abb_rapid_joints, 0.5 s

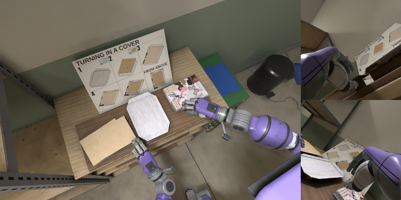R joints 30 52 -34 116 45 -15 4, 487 -113 119, 50 41 -77, 58 49 64, 22, tips 15 28 124, 23 66 125, 6 65 125, -10 40 66. L joints 5 13 -30 96 63 53 -60, 452 148 49, 91 23 -34, -33 -9 -94, 27, tips 15 -26 125, 23 -67 125, 6 -68 125, -10 -40 66. Torso joints 489. Base. Camera 287 151 900, 36 -16 -92, -41 -91 0
T_ROB_R: MoveAbsJ [29.7,51.9,-33.9,116.1,44.7,-14.6,3.8], vmax, fine, tool0;
T_ROB_R: g_MoveTo 22.3;
T_ROB_R: Set_thumb [14.8,28.3,124.4];
T_ROB_R: Set_index [23.4,65.7,125.4];
T_ROB_R: Set_middle [6.4,65.4,125.0];
T_ROB_R: Set_ring [-9.8,40.3,66.2];
T_ROB_L: MoveAbsJ [5.3,13.3,-29.8,96.2,63.0,52.9,-60.2], vmax, fine, tool0;
T_ROB_L: g_MoveTo 26.6;
T_ROB_L: Set_thumb [14.7,-26.0,124.7];
T_ROB_L: Set_index [23.4,-67.4,125.2];
T_ROB_L: Set_middle [6.4,-67.7,125.3];
T_ROB_L: Set_ring [-10.2,-39.9,66.0];
Set_torso [488.6];
Set_base [0.0,0.0,0.0];

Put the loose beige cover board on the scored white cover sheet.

T_ROB_R: g_MoveTo 22.6;
T_ROB_R: Set_thumb [14.9,28.5,124.6];
T_ROB_R: Set_index [23.8,66.2,125.1];
T_ROB_R: Set_middle [6.4,65.5,125.1];
T_ROB_R: Set_ring [-9.8,40.3,66.3];
T_ROB_L: MoveAbsJ [9.7,12.7,-28.4,92.3,64.0,50.9,-59.0], vmax, fine, tool0;
T_ROB_L: g_MoveTo 15.9;
T_ROB_L: Set_thumb [14.8,-33.0,124.7];
T_ROB_L: Set_index [23.4,-63.4,125.2];
T_ROB_L: Set_middle [6.4,-62.7,125.3];
T_ROB_L: Set_ring [-10.2,-39.9,66.1];
